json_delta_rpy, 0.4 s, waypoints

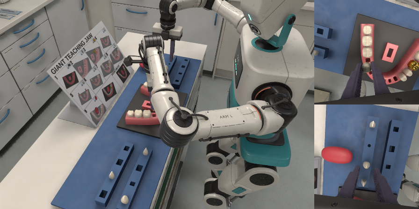R 441 -215 119, 0 0 -100, -99 13 0, 37. L 439 120 130, 0 1 -100, 29 -96 -1, 23. Base. Camera 298 786 799, 13 -70 -70, -98 -19 0

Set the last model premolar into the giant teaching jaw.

{"right": {"position": {"x": -0.2, "y": 0.5, "z": 0.2}}, "left": {"position": {"x": -0.2, "y": -5.5, "z": -18.9}, "rotation": {"roll": -0.5, "pitch": -0.1, "yaw": -1.0}, "grip": 0.00}, "base": {"forward": -0.1, "left": -0.1, "turn_left": 0.0}}
